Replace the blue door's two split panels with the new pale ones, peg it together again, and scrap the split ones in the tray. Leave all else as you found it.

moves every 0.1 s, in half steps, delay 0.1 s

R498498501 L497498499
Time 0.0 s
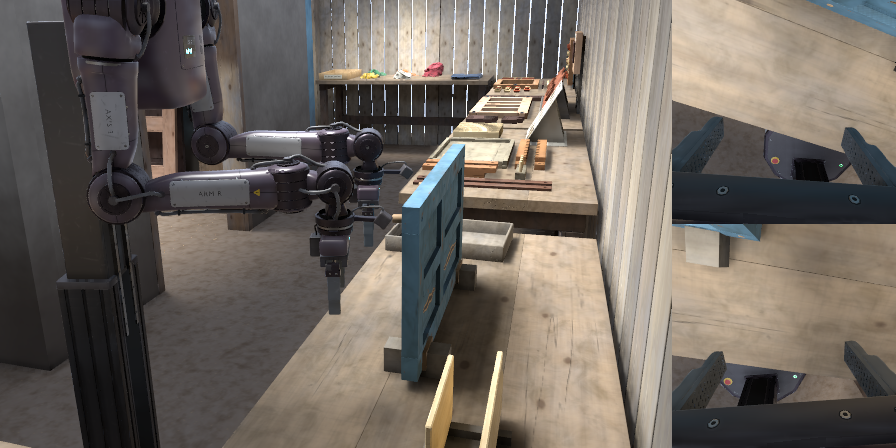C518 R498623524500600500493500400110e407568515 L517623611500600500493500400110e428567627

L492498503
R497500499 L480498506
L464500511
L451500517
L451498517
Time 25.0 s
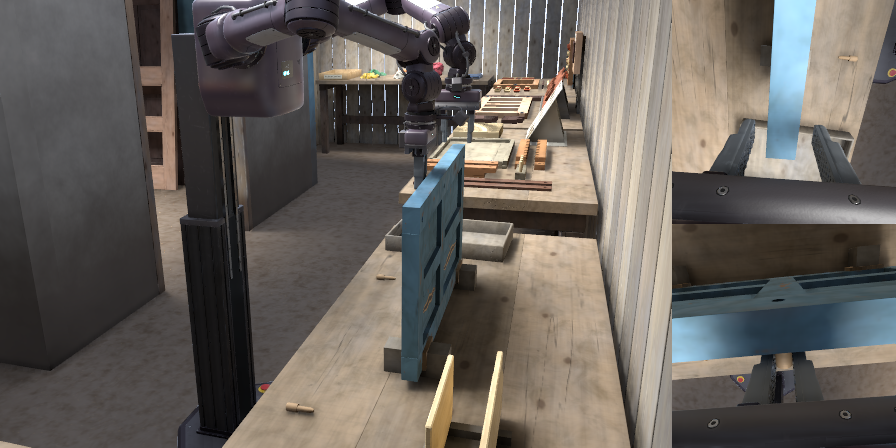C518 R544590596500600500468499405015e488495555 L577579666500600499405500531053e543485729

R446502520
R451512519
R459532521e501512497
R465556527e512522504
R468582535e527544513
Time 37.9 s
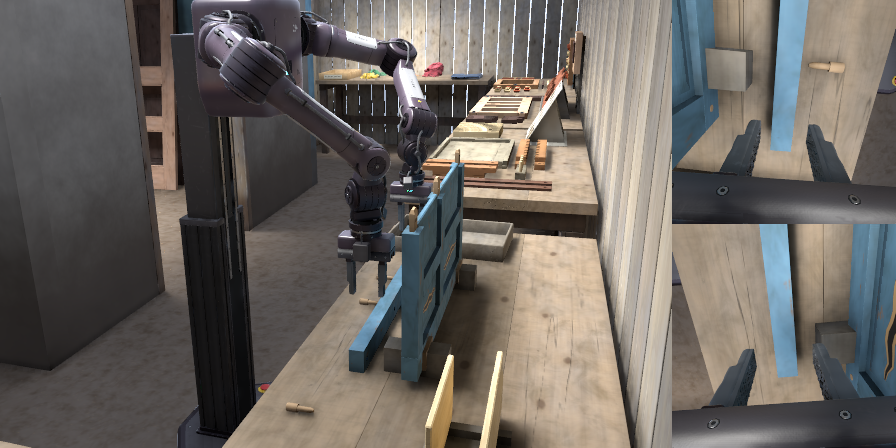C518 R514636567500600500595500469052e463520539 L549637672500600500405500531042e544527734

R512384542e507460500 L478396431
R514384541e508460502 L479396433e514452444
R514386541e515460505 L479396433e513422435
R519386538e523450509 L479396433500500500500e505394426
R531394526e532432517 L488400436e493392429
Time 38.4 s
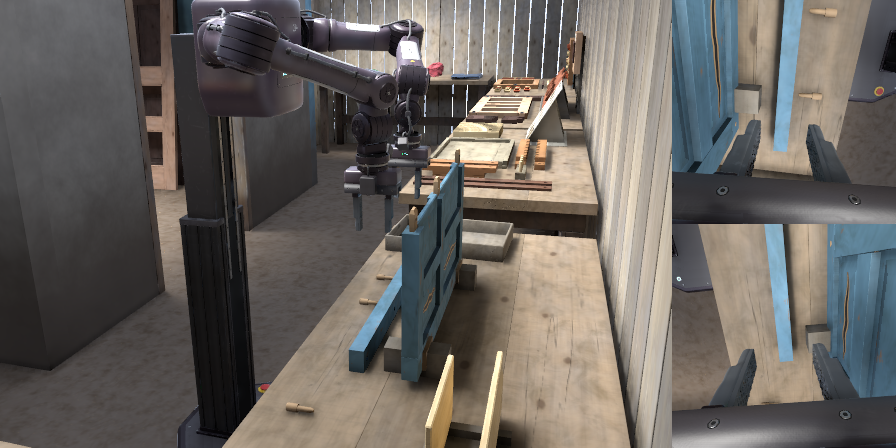C518 R518605577500600500595499469052e462508538 L543609653500600500405500531042e548512721

R546404513e539420527 L500404441e486406440
R569414496e545414538 L530410450e482430457
R582428483e547430541 L559418458e479436464
R583452478e549462535 L575432469e479450466
R573474480 L578448474e485472465
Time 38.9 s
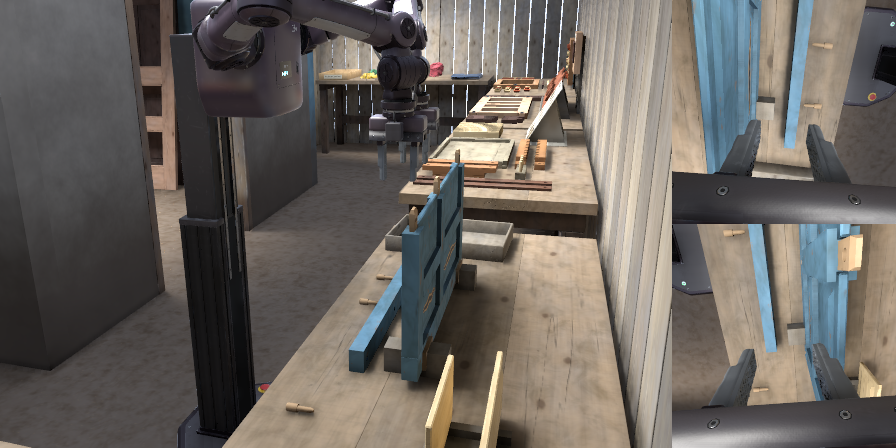C518 R533580578500600500595500469052e471488545 L548583637500600500405500531042e545488706

R550494485 L567482479
R530504491 L554514484
R512504497 L531548492
L511570498
L499584503
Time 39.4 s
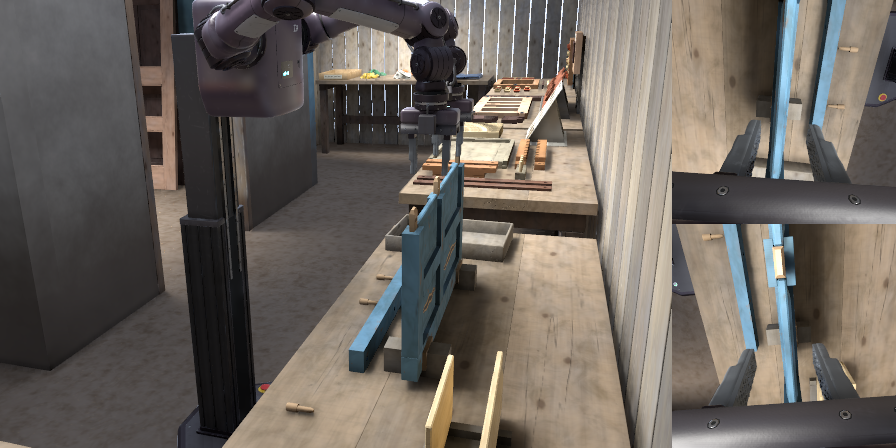C518 R546578574499600500595500469052e479487550 L565582631499600500405499531042e543488699

L499588506
L498586504499500498500
L499580503
L498560501
R497498502 L499538503499500498460
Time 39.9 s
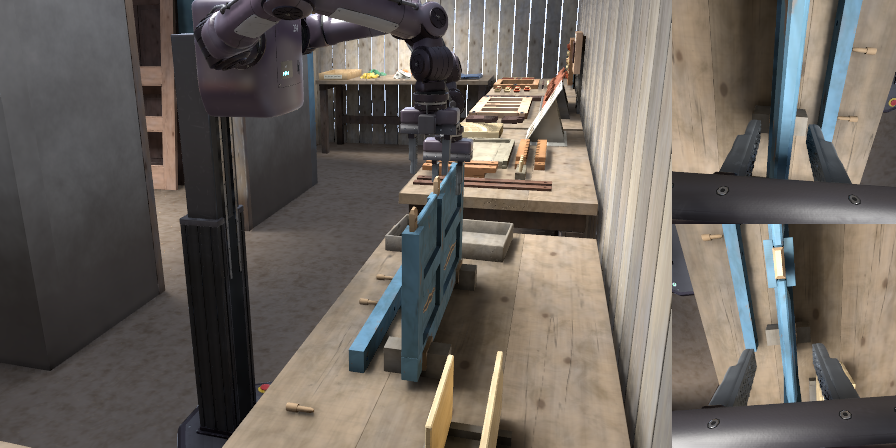C518 R546577574500600500595500469052e479487550 L566605631500600500405500531042e545502695

L498516504499500498460
L496502505500500500460
hold
L498498501500500500466
hold
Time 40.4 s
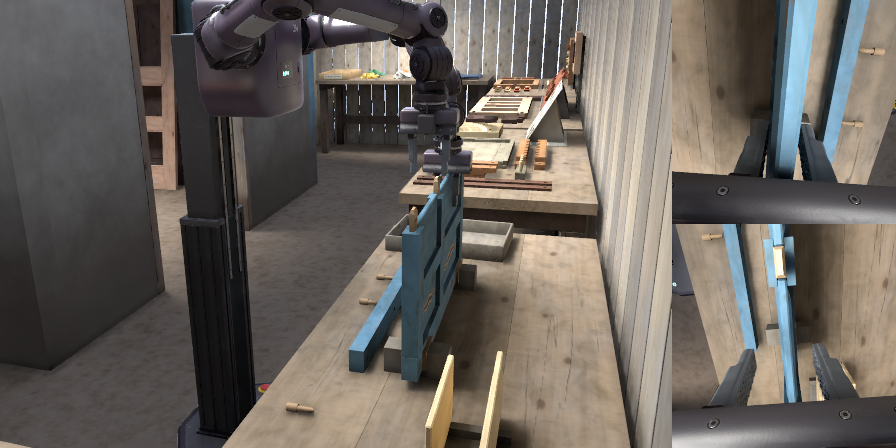C518 R546577574500600500595500469052e479487550 L565611631500600500405500531020e545505694

hold
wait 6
L498498504
L498488504
L498474504
L498460504
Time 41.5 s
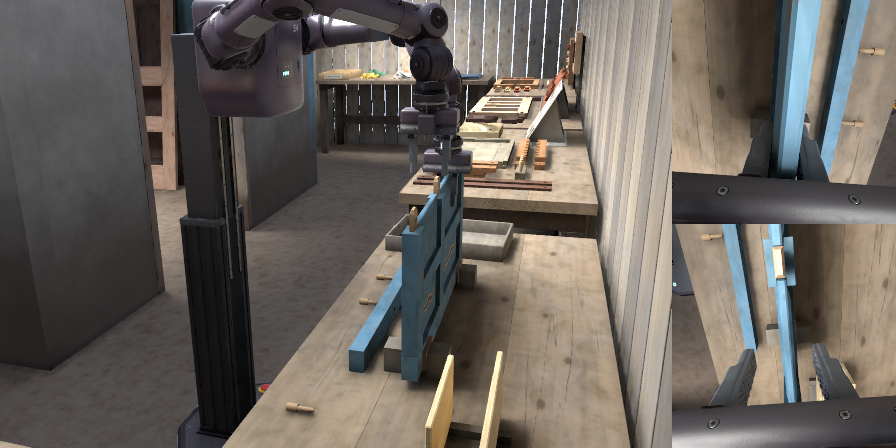C518 R546578574500600500595500469052e479487550 L566610631500600500405500531018e545505694

L498448504
L498434504
L498424504
L497420502e493458504
L497420502e491458501
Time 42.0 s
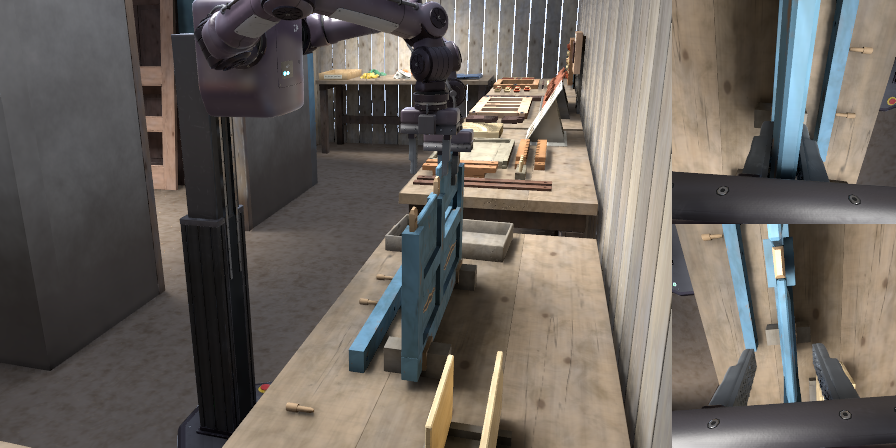C518 R546577574500600500595500469052e479487550 L566595631500600500405500531018e545497697

L498416504e489456502
L498414504e487454501
L498412504e479444497
R499498506 L499418510e478446502
R502498515 L506438527e484458515
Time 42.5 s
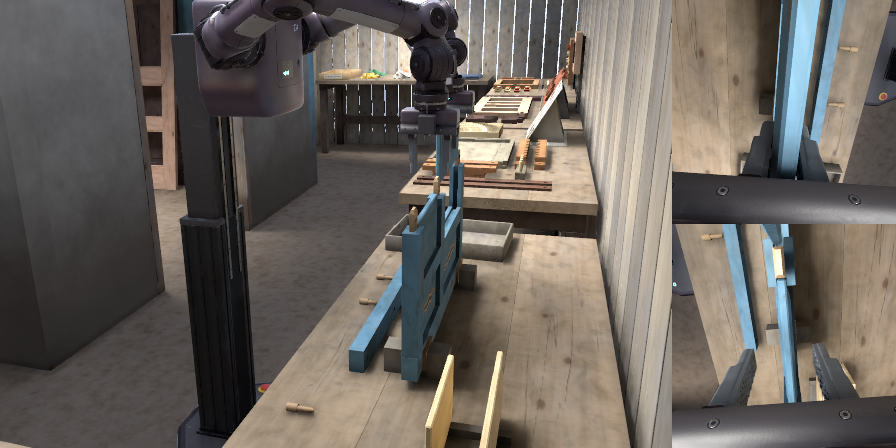C518 R546578574500600500595500469052e479487550 L565575631500600500405500531018e541483700

R508498531 L514460548e489464531
R518500558 L522482576e496474553
R525500581 L530494599e502488570
R532500603 L535500611e502496577
R535500615e566492570 L534498613e498498575
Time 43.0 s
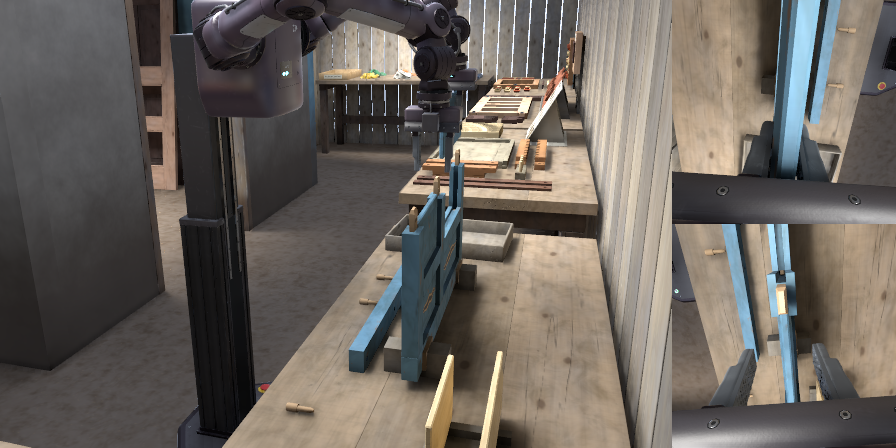C518 R550578585500600500595500469052e486487555 L570564646500600500405500532018e539474713

R537500618e564488582 L533498612e498506575
R535500615e562498586 L532498610
R532506610e556512585 L531498608
R530516599e550520582 L532498606
R524534579 L533496607
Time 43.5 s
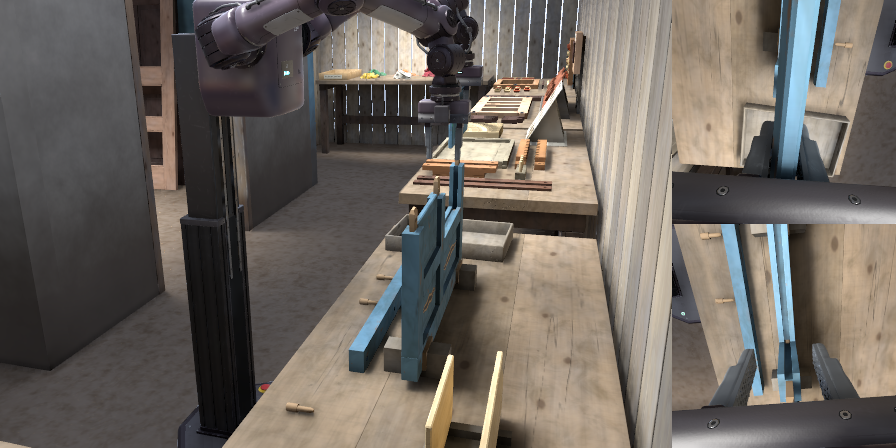C518 R561579617499600499595500469052e502486576 L580564677500600500405500532018e537474736

R518554558 L533496604
R508580531 L529498593
R502596511 L523498578
R497606499 L514496552
R495606496 L507494529
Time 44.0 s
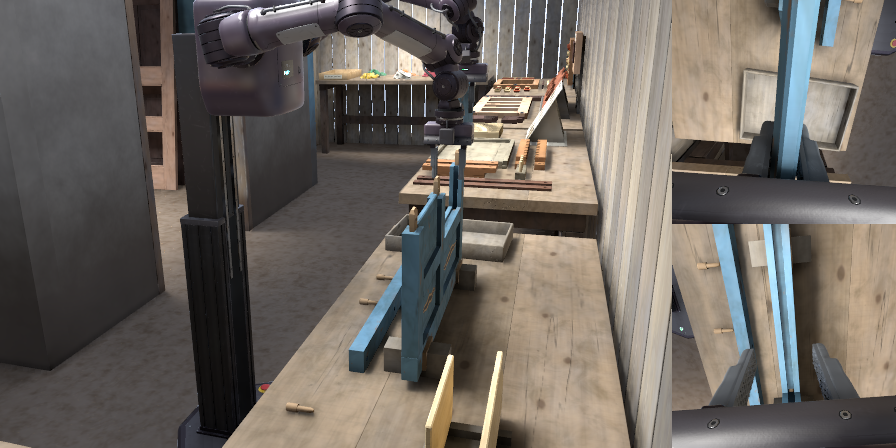C518 R566594631499600499595500469052e511498589 L589565702500600499405500532018e532477750

R495594496 L499496513
R496578498
R496566498
R497558499
R496544498
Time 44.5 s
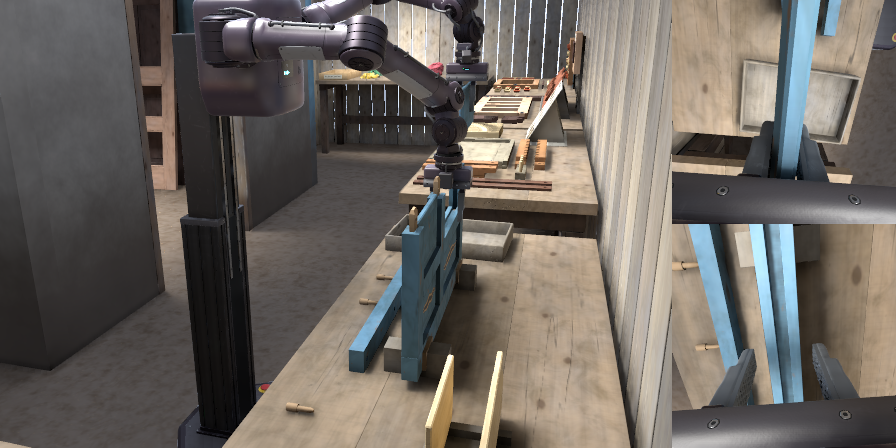C518 R566620631499600500595500469052e513514594 L591565709500600500405500531018e531477752

R496530498
R496516498
hold
hold
hold
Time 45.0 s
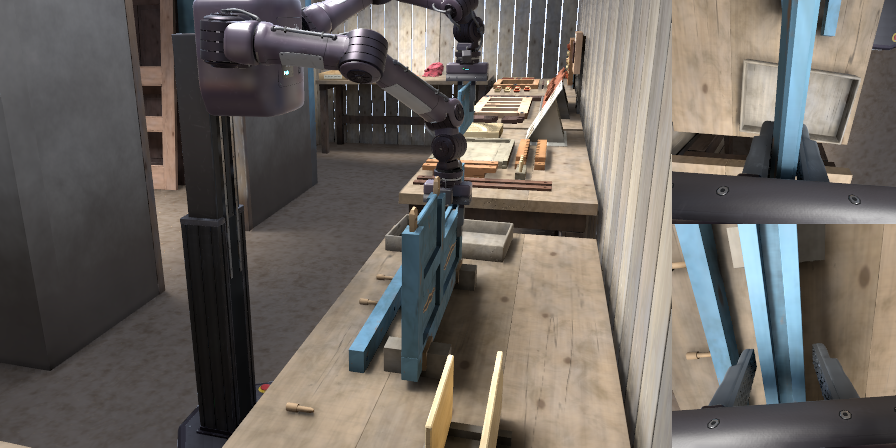C518 R566629631500600500595500469052e513519596 L591565709500600500405500531018e531477752

hold
hold
R495498496 L495494496
hold
hold
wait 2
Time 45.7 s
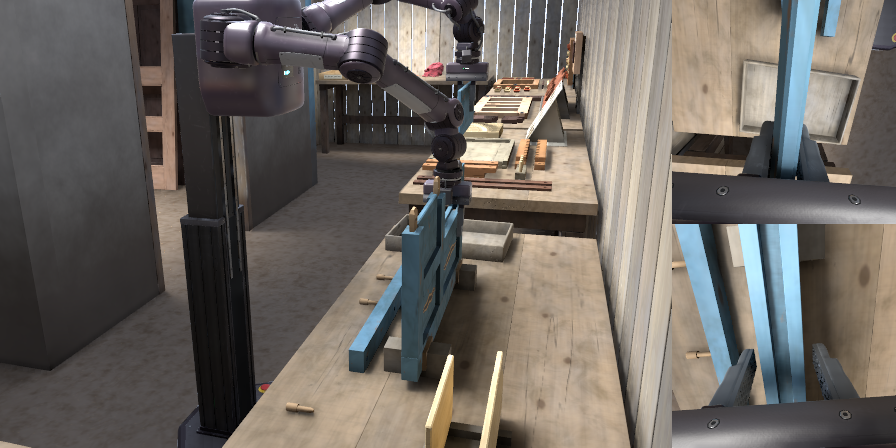C518 R566629630500600500595500469052e512519595 L591565708500600500405500531018e531477752

R494498499500500500460
R496498498500500500460
R496498498502500499460
R496498498502500499460
R496498498500500500464
hold
R496490500
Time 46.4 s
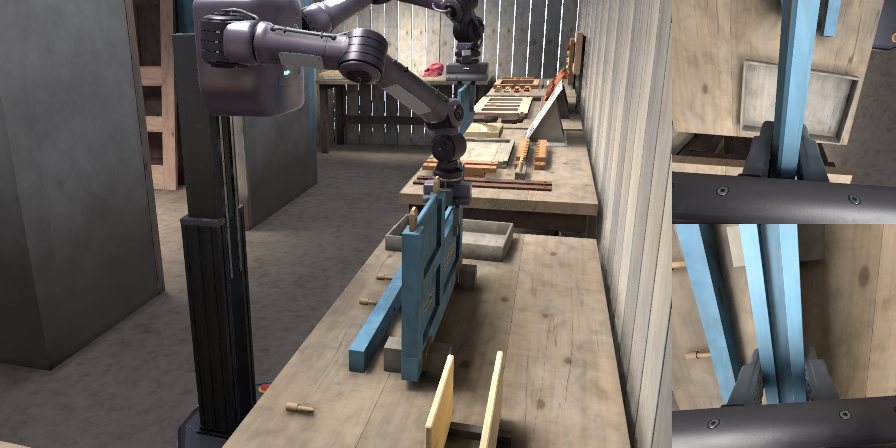C518 R566629630500600500595500469032e512519595 L591565708500600500405500531018e531477752

R496480500
R496466498
R496452498
R496444498
R496442498e500462496 Le505500490
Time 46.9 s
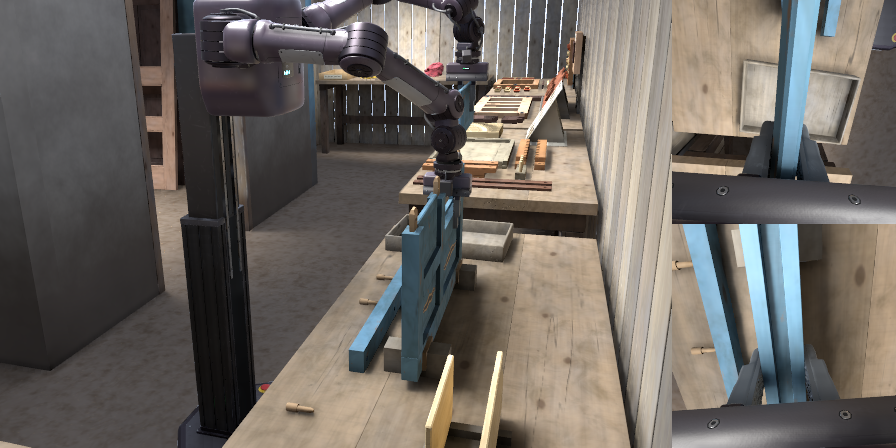C518 R566624631500600500595500469032e512515593 L591565708500600500405500531018e531477752

R496440498
R496440498
R496440500
R494440499
R496440498
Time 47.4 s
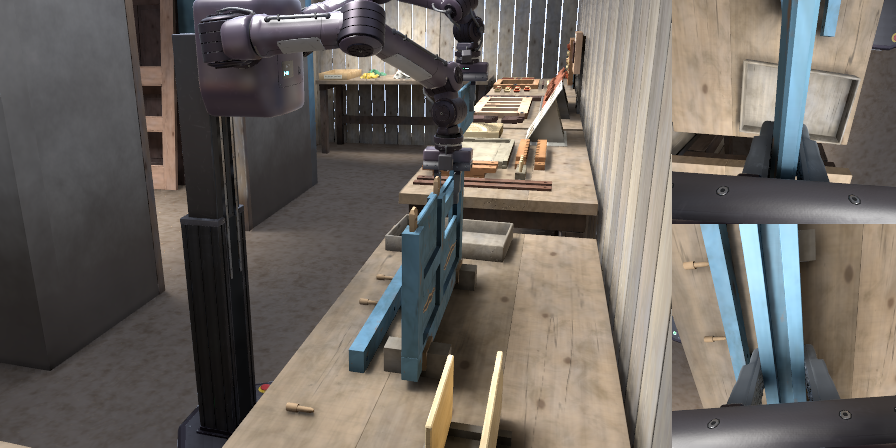C518 R565607631500600500595500469032e511505589 L591565708500600500405500531018e531477752

R496438498
R494430499
R496420498e492456503
R492418498e489452502
R485424498e486456497
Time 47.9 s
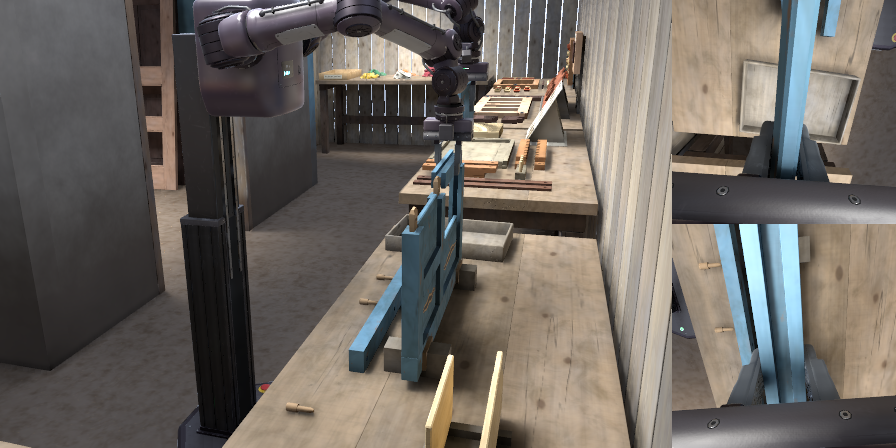C518 R565589630500600500595500469032e509494587 L591565708500600500405500531018e531477752

R462446496e481456486
R435474491e475468464
R415498485e473486451
R403510479e471498443
R403522467e467508438
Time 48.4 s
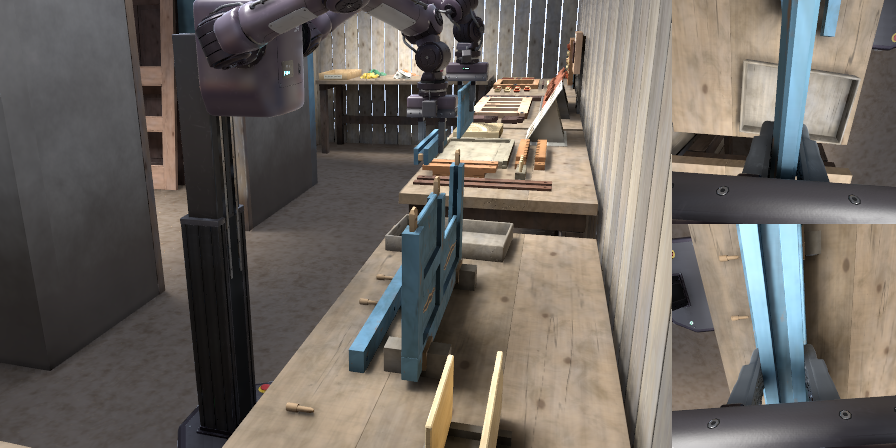C518 R555577629500600500595500469032e502484578 L591565708500600500405500531018e531477752

R407538450e464516435
R413550437 L497496499
R419558428
R418560424
R420560423
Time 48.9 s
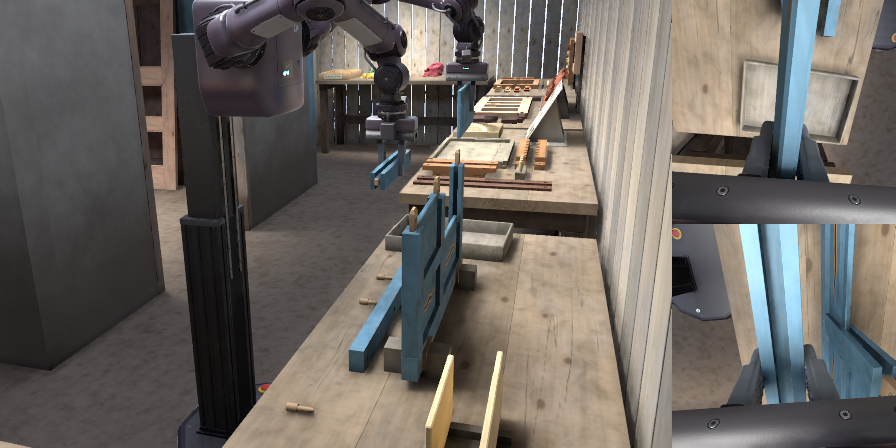C518 R529589615500600500595500469032e491489559 L591565708500600500405500531018e531477751

R420560423
R421560425e423552438
R425566431e416572442
R434574438e423574457
R449582450e442562473
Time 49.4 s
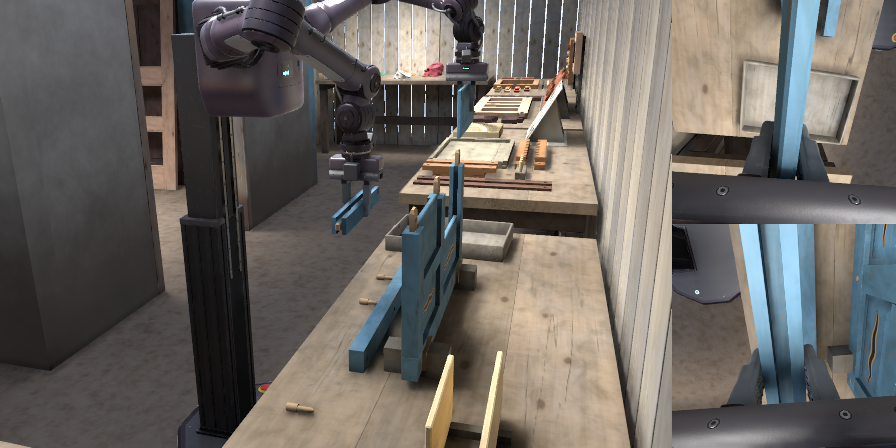C518 R508607594500600500595500469032e470503541 L591565708500600500405500531018e531477752

R463592464e463560486
R476604477e486562497
R488612489e516558511
R495616496e532560520
R498618501e528572525
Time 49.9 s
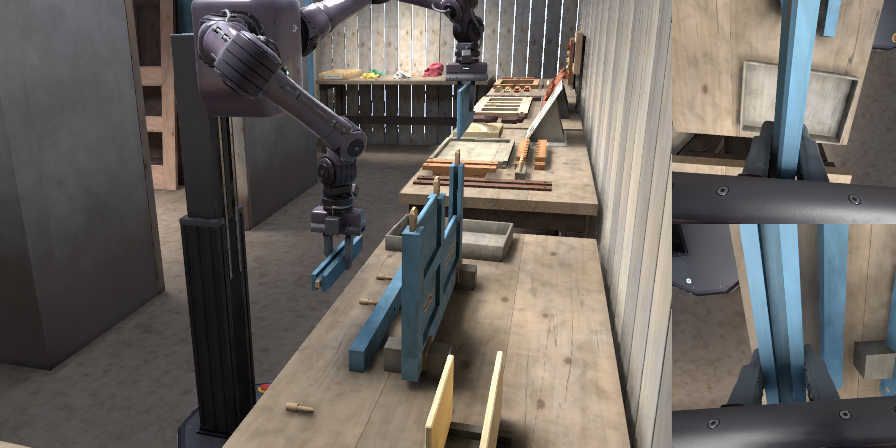C518 R499635585499600500595501469032e462520538 L591565708500600500405500531018e531477751

R498614504e528572529
R499604503e530562533
R501586502e527550531
R499564503e519540526
R499544503e513530520
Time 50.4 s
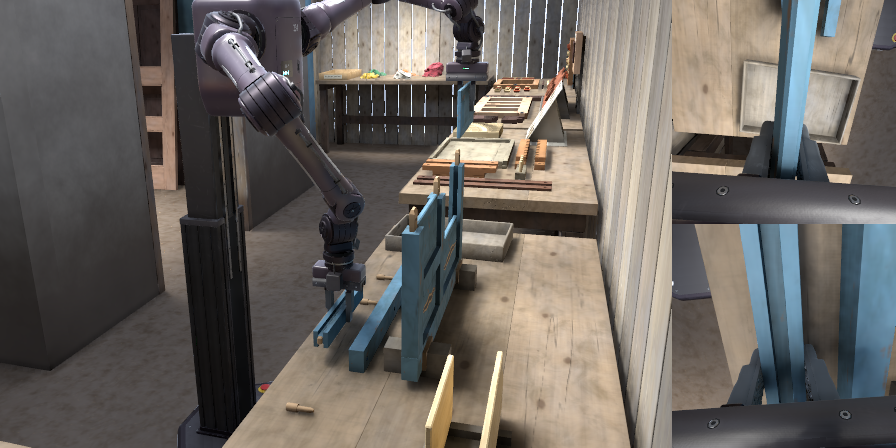C518 R499665585499600500595501469032e469537546 L591565708500600500405500531018e531477751

R500530500e510520515
R499520498499500498520e510514512
R498508501
hold
hold
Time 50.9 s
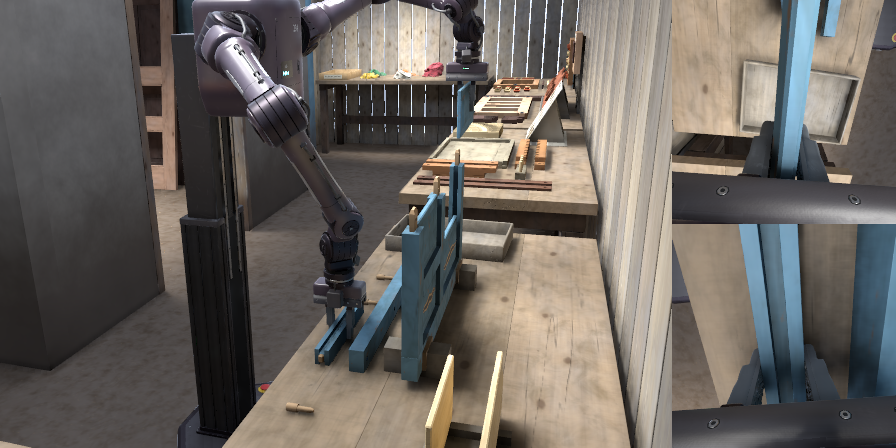C518 R499673585500600500595500469032e471542550 L591565708500600500405500531018e531477751

hold
hold
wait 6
R500500500
hold
R498500501
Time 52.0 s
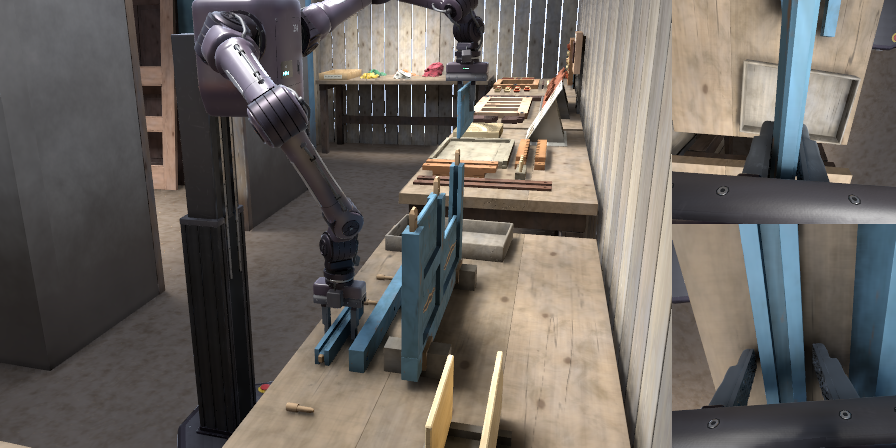C518 R499674585500600499595500469052e472543550 L591565708500600500405500531018e531477751

hold
hold
R498486501
R498470501
R499446498
R501426502500500500490
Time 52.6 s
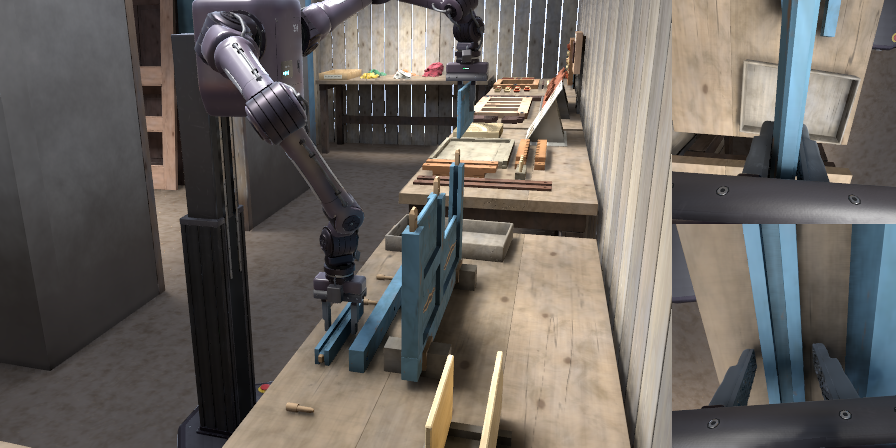C518 R499669585500600500595500469052e471541548 L591565708500600500405500531018e531477751

R509420513
R519424530e513468494
R537434555e542480514
R556444576
R561450589
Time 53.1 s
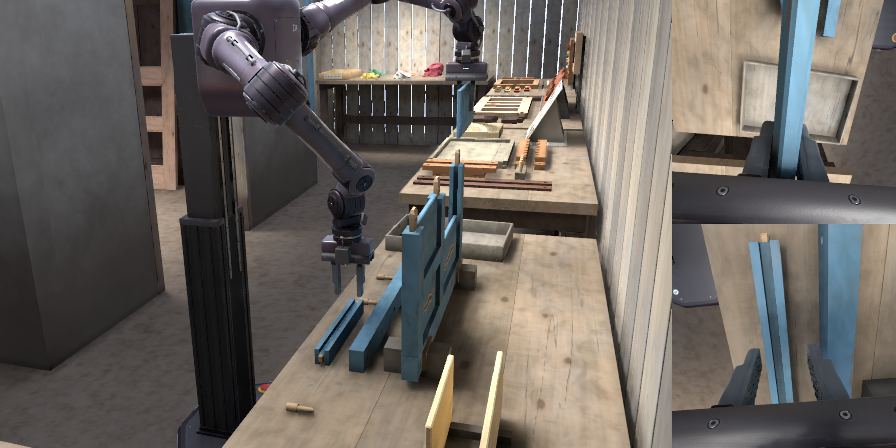C518 R506649594500600500595499469042e472532545 L590564708500600500405500531018e531477751

R564450592
R562450591e576498560
R564450590e575494566
R564450590e570494572
R562452591e563494576
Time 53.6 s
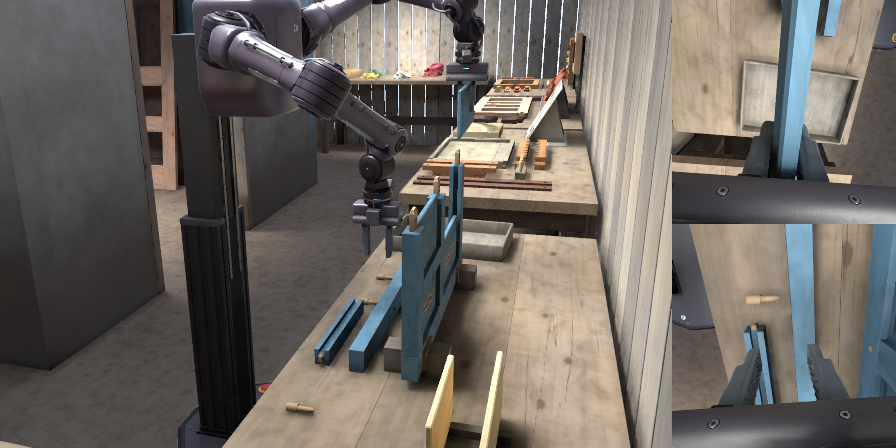C518 R524636620500600500595500469042e491532560 L591565708500600500405500531018e531477751

R563452588502500499500e558488579
R565454580
R569462553
R573474525
R579484494
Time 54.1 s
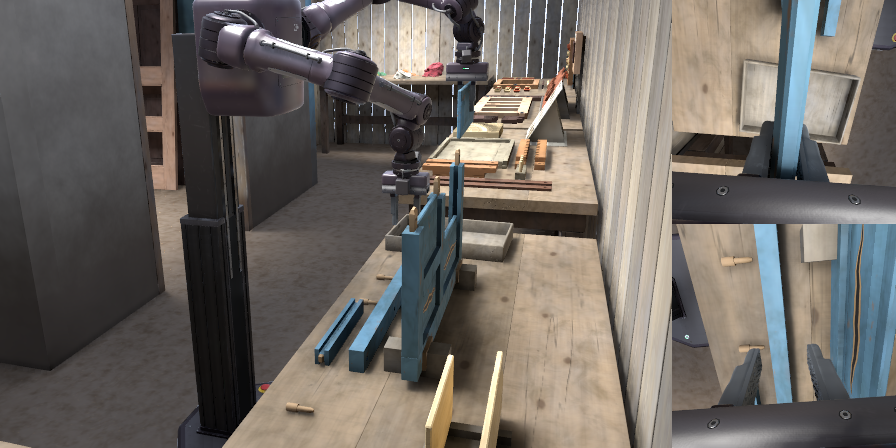C518 R543624640500600500595500469042e506529580 L591565709500600500405500531018e531477751

R583488478
R579496471
R569504475
R546520483
R522538490
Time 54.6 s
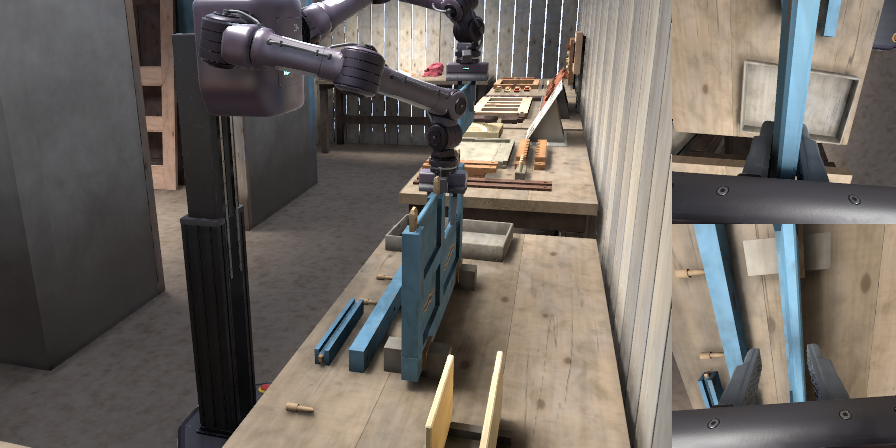C518 R565624634500600500595500469042e510526591 L591565708500600500405500531018e531477751

R504554495
R499560498
R496562498
R494560499
R494548499
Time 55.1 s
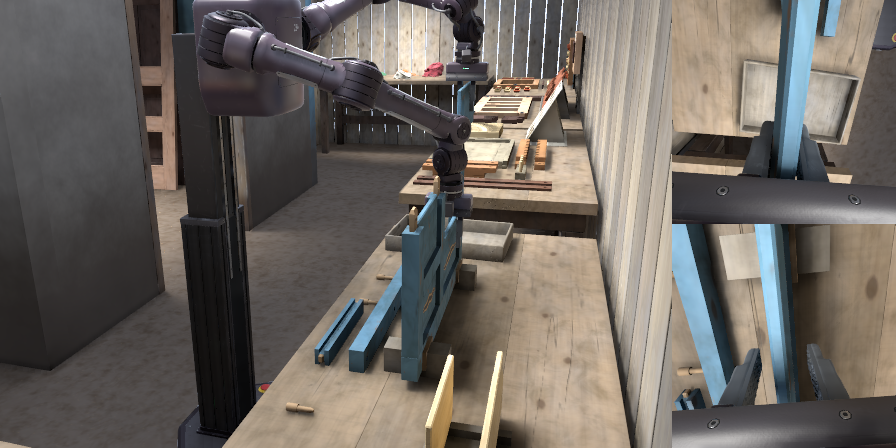C518 R567638634500600500595500469042e510534600 L591565708500600500405500531018e531477752

R497530499500500500460
R496514498500500500460
R494502499500500500460
hold
R493496497500500500469
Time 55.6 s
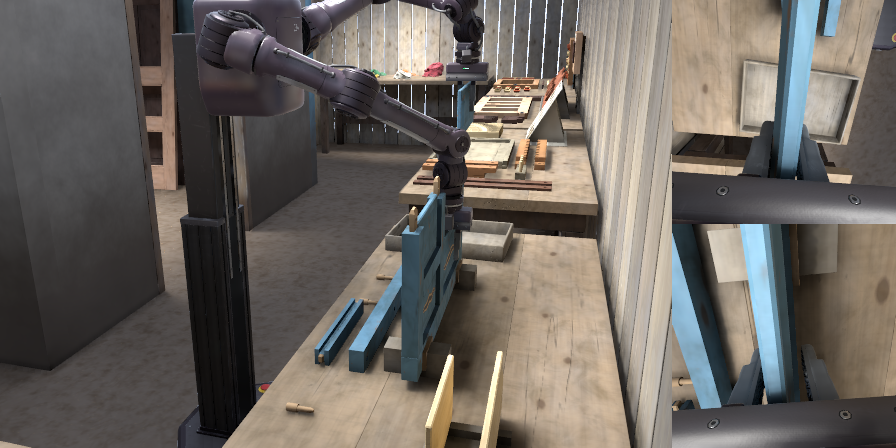C518 R567646634500600500595500469031e508539607 L591565708500600500405500531018e531477751

hold
hold
hold
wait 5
R496486498
R496472498
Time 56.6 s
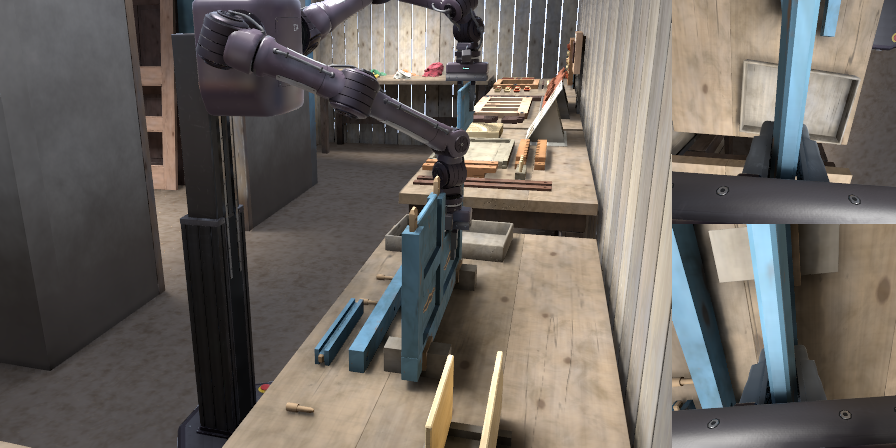C518 R567646634500600500595500469018e508539607 L591565708500600500405500531018e531477751

R496456498
R495446496e510466475
R495432496
R496418498500500500500
R496414498
